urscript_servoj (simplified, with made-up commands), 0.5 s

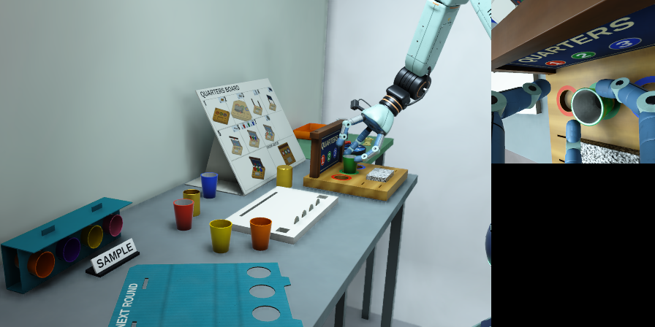R joints 40 20 126 77 51 36, 401 -141 90, 53 45 -72, -56 -46 -69, 55, tips 0 -35 147, 30 18 146, -30 18 147. Torso joints 209. Base. Camera 129 1127 398, 40 -88 -26, -91 -42 1
servoj([0.7054, 0.3550, 2.1934, 1.3452, 0.8953, 0.6245])
rq_move(157)
set_thumb([0.000, -0.035, 0.147])
set_index([0.030, 0.018, 0.146])
set_middle([-0.030, 0.018, 0.147])
set_torso([0.209])
set_base([0.000, 0.000, 0.0000])

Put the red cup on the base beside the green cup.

servoj([0.7456, 0.2111, 2.1710, 1.1554, 1.0065, 0.7817])
rq_move(132)
set_thumb([0.000, -0.042, 0.147])
set_index([0.037, 0.021, 0.146])
set_middle([-0.037, 0.021, 0.147])
